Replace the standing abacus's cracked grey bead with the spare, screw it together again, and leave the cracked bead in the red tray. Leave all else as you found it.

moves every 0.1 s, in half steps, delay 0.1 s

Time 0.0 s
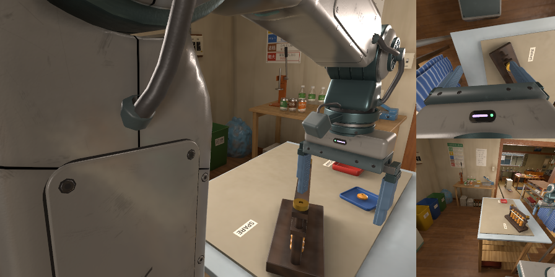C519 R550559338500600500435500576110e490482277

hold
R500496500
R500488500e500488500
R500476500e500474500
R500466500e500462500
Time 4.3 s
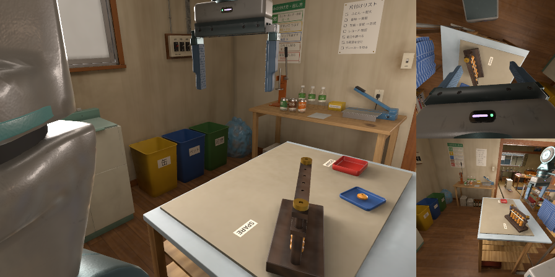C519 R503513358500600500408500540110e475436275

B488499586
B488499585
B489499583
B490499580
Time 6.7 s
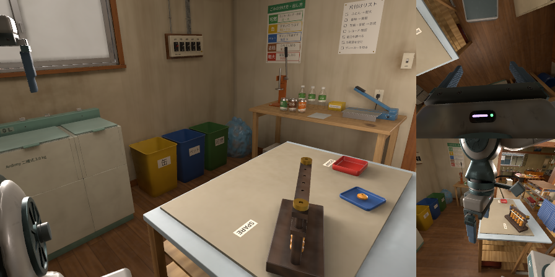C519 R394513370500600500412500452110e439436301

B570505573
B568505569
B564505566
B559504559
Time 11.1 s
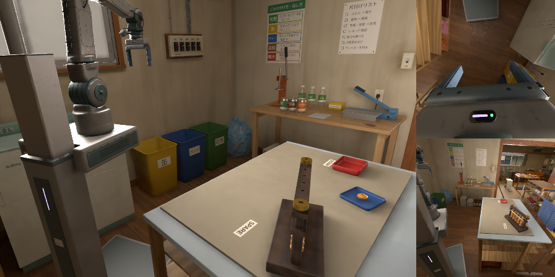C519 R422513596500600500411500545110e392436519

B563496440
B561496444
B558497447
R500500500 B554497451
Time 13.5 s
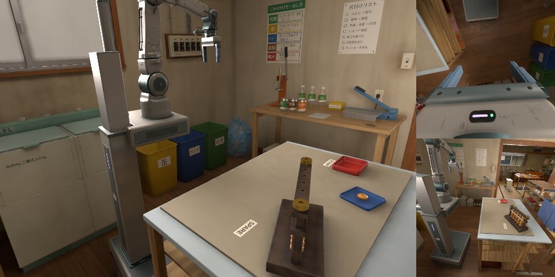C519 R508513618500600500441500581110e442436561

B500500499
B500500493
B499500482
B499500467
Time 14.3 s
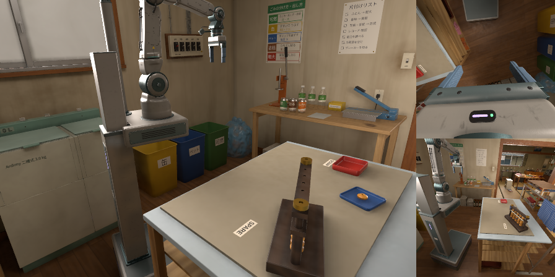C519 R517513604500600500454500589110e444436559

B498500423
R501500498 B498500420
B497500419
B497500421
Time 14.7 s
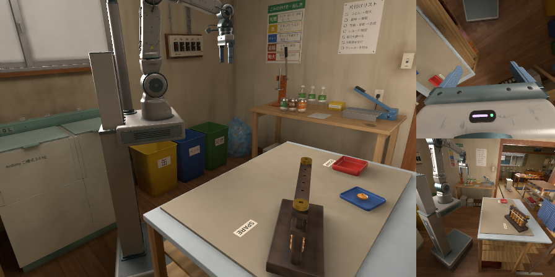C519 R528513579500600500478500597110e445436553

B498500425
B498500432
B498500440
B498500450
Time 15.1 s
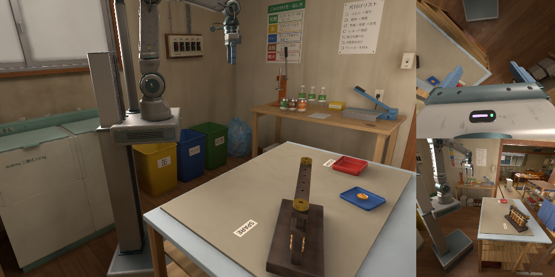C519 R531513557500600500498500600110e445436548

B499500461
R501500502 B499500475
B499500488
R499500504 B501500494
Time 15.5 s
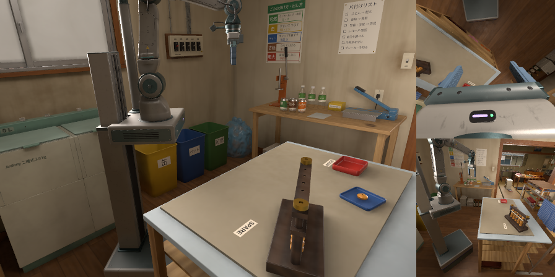C519 R531513548500600500506500600110e445436546

B506500488
B511500475
R503500496 B517499462
R501500496 B522499451
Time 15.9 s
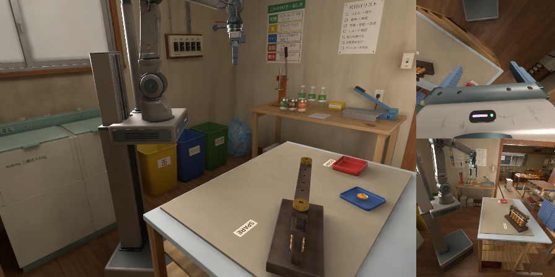C519 R535513540500600500513500599110e449436544

B526499443
B529498436
R500500498 B531498429
B533498424
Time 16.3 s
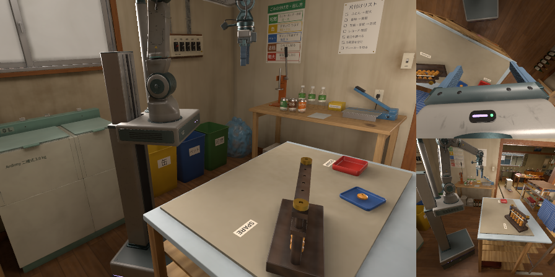C519 R543513517500600500531500595110e459436537

B534497422
B535497420
B534497422
B533498428
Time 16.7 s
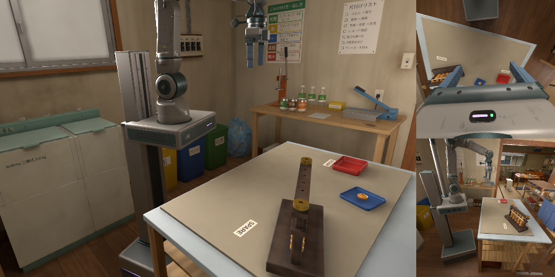C519 R548513487500600500552500585110e470436526

B530498432
B527498438
B523498446
B518499458
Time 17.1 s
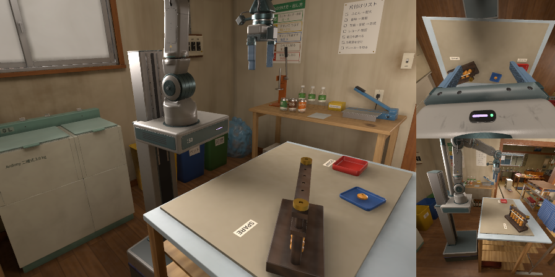C519 R546513463500600500567500574110e477436516

B513499470
R500500504 B508499480
hold
R501500502
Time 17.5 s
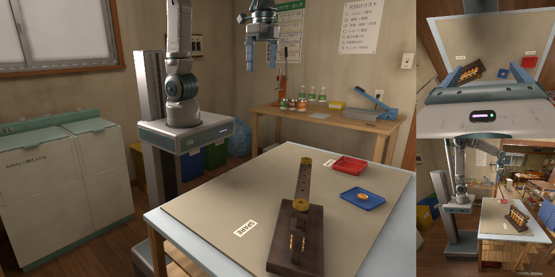C519 R545513455500600500572500570110e479436512

hold
hold
hold
R500490500 B500500500
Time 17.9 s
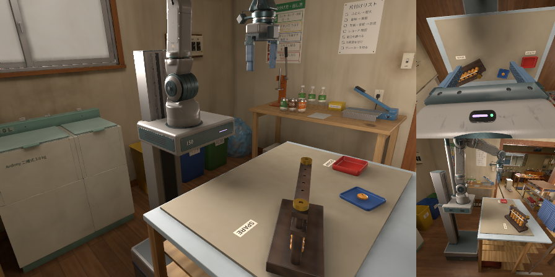C519 R545513455500600500572500570110e479436512

R501482495500502500460
R513498474500518500460
R523524452500538500460
R529542442500570500476
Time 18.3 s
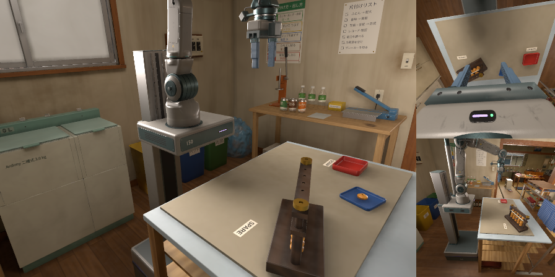C519 R547513451500600500580500560055e483437508

R529546442500598500500
R526546445500612500500
R527548443499614498500
R528550444497614499500
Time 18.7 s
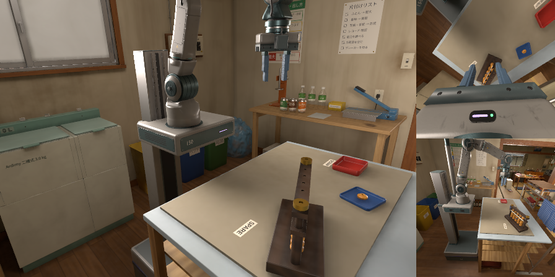C519 R552522440500600501600500499046e491439501

R526550445498614501500
R525550448500616500500
R525552448499616498500
R524554449499614498500
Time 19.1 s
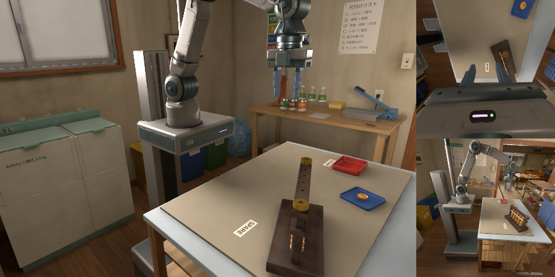C519 R559534427500600500558500418046e505445490

R525554451499614498500
R525556451500616500500
R523558452498614501500
R522562455498612501500
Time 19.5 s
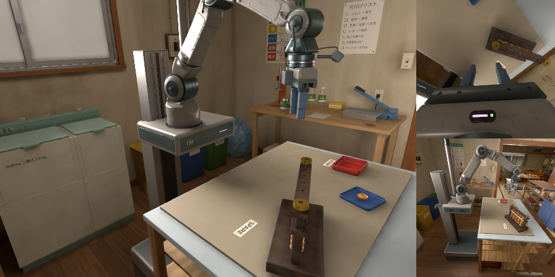C519 R564546417500600500479500402046e517454483

R520562458499604498500
R516560468499574498500
R509554476500544500500
R506540490
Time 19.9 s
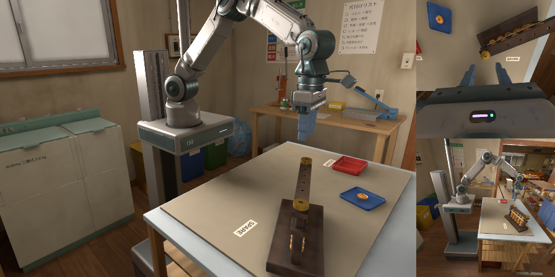C519 R567558410500600501430500429046e527462478

R502524496497506499500
R498512501
R498504501500500500500
R500502500
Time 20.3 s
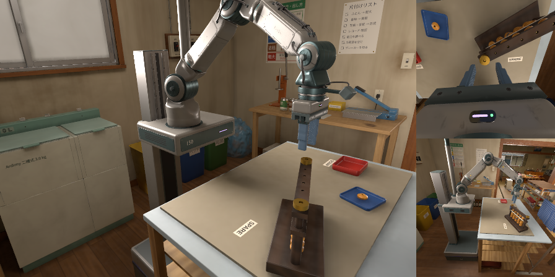C519 R567562410500600500428500431046e528464478

hold
hold
hold
hold
R501514502
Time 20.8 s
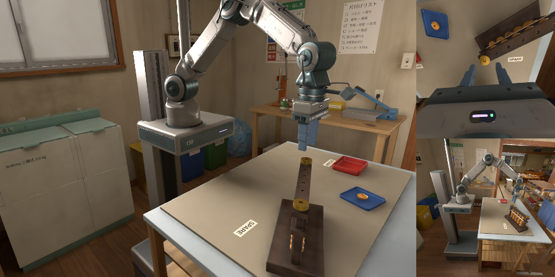C519 R567562409500600500428500431046e528464478

R504528502
R504542502500498500500
R503544501
R500536500
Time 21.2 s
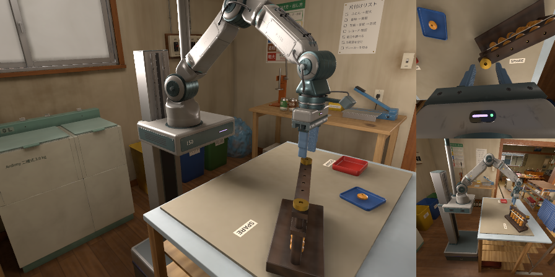C519 R568570410500600500428500430046e530467476

R500524500
R500514500
R500506500
hold
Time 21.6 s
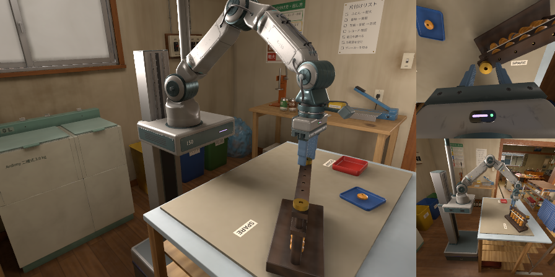C519 R568573410500600500428500430046e531468475

R500500500500500500465
hold
hold
hold
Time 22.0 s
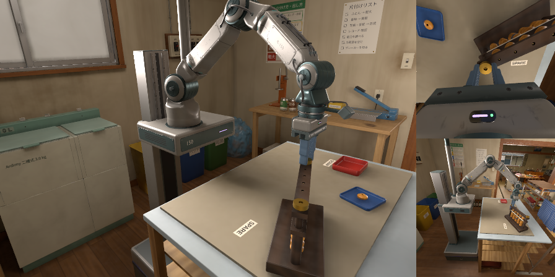C519 R568573410500600500428500430027e531468475

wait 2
R500500500500450500500
R500500500500402500500
R500500500500380500500
R500500500500378500500
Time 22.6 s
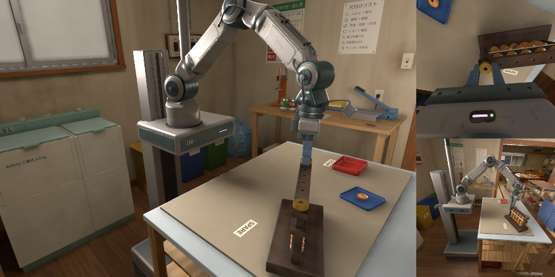C519 R568573410500600500476500403027e528467472

R500500500500378500500
R500500500500378500500
R500500500500378500500
R500500500500378500500e467498471
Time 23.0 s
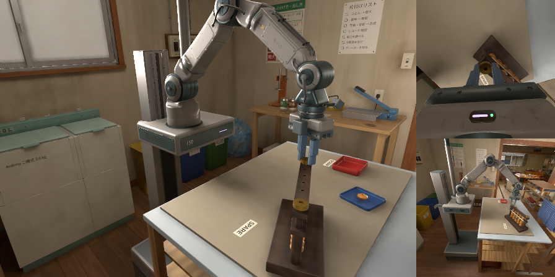C519 R568573410500600500560500420027e522466467

R499500498501378502500
R499500498501378502500
R499500498501378502500
R499500498501378502500
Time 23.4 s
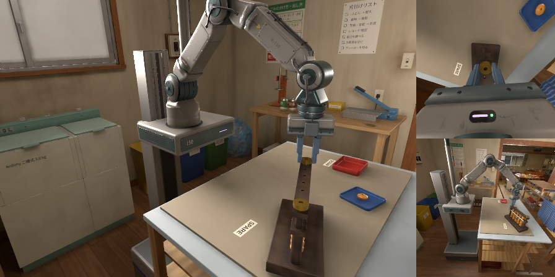C519 R568573410500600500600500496027e515466462

R499500498501380502500
R499500498501380502500
R499500498499378503500e469510471
R499500498499378503500
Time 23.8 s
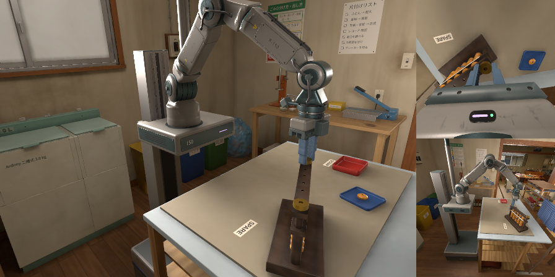C519 R568573410500600500574500567027e511467458

R499500498501378502500
R499500498501378502500
R499500498498378501500
R499500498500378500500
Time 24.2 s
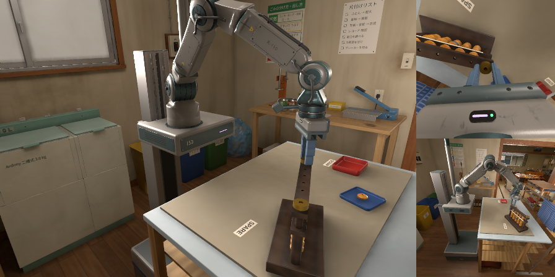C519 R568573410500600500484500599027e503470451

R498500497501378502500
R498500497501380502500
R498500497500380500500e471522470
R498500497500378500500
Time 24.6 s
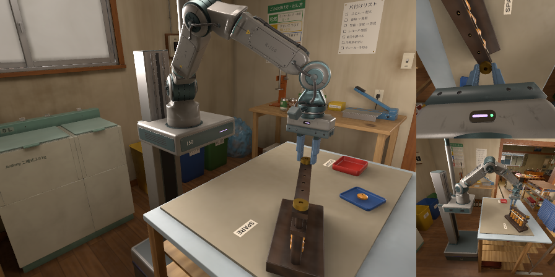C519 R568573410500600500414500551027e498474445

R498500497501378502500
R498500497499386503500
R498500497498428501500
R498500497500472500500
